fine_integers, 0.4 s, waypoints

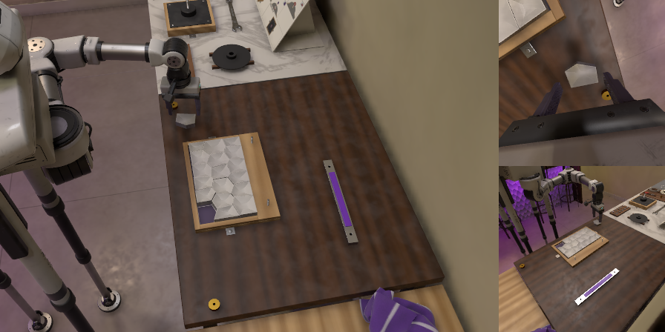R 567 272 53, 1 0 -100, -94 35 -1, 75. Base. Camera 413 -822 1154, 20 59 -78, 95 -31 0
56713,27239,5346,-17883,25708,-140,7542,0,0,0

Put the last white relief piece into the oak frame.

56758,27077,2613,-17885,25707,-140,7542,16,23,-4
